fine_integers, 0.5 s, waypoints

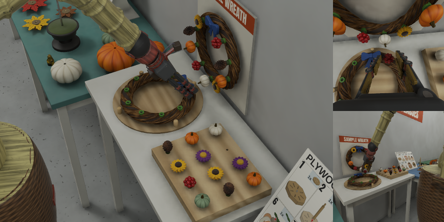R 674 310 56, 58 11 -81, 19 -98 1, 47. Base. Camera 399 -929 1151, 12 71 -69, 98 -19 -3
67436,30999,5577,-29248,-2827,-9487,4746,0,0,0

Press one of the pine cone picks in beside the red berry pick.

64708,25583,10578,-29659,-1493,-9461,4746,-1,3,1
